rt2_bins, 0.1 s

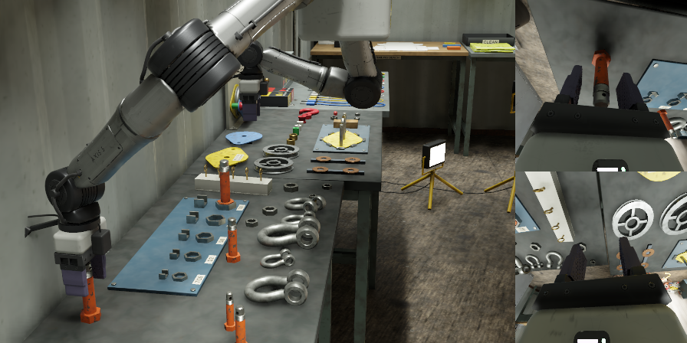R 260 -363 190, 0 0 -100, 0 -100 0, 54. L 434 459 77, -1 0 -100, -10 -100 0, 56. Base. Camera -12 1426 597, 14 -94 -31, -99 -14 -2

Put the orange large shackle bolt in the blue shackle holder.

0 128 128 128 128 128 128 108 128 128 128 128 128 128 210 128 128 128
